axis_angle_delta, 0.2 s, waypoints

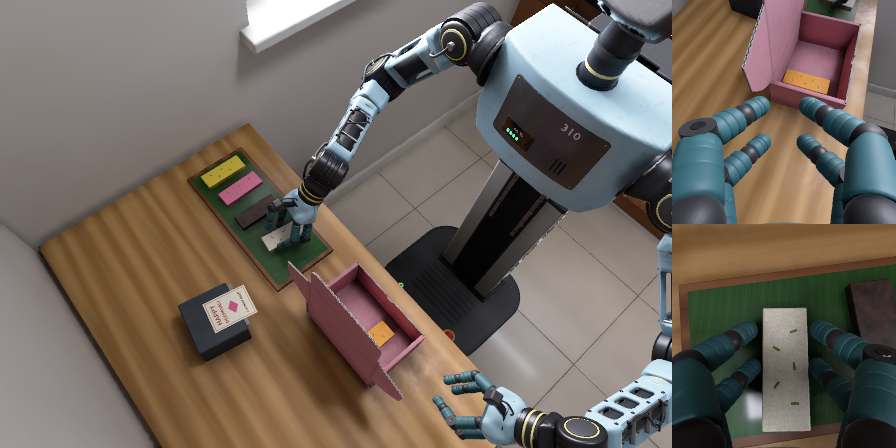R 513 -291 36, 57 -8 -82, -13 -99 1, 42, tips 19 -29 131, 19 29 131, -19 30 131, -19 -29 131. L 513 216 196, 24 -73 -64, -95 -31 0, 23, tips 19 20 131, 19 -19 131, -19 -19 131, -19 20 131. Base. Camera 776 160 1079, -32 -33 -89, -77 64 4

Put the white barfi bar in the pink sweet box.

right position: 0.0 0.0 0.0; gripper: 1.9; thumb: 0.0 1.1 -0.3; index: 0.0 -1.7 -0.4; middle: 0.0 -1.7 -0.4; ring: 0.0 1.6 -0.4
left position: 0.0 0.0 0.0; gripper: 2.3; thumb: 0.0 -0.1 0.0; index: 0.0 0.0 0.0; middle: 0.0 0.0 0.0; ring: 0.0 0.0 0.0
base: 0.0 0.0 0.0
